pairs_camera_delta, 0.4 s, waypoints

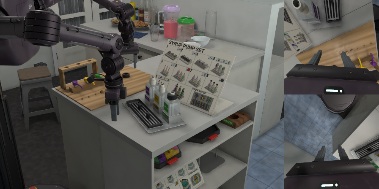R -102 78 1288, 2 90 43, 11 -43 90, 40. L -75 -147 1743, 1 90 43, -98 10 -19, 66. Base. Camera 783, -1 -90 -43

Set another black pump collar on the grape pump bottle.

R: position x=+0 y=+0 z=+0 rotation rx=+0.0 ry=+0.0 rz=+0.0 | L: position x=-12 y=-15 z=+120 rotation rx=-0.2 ry=-25.3 rz=-12.4 | base forward=+0 left=+0 turn_left=+0.0
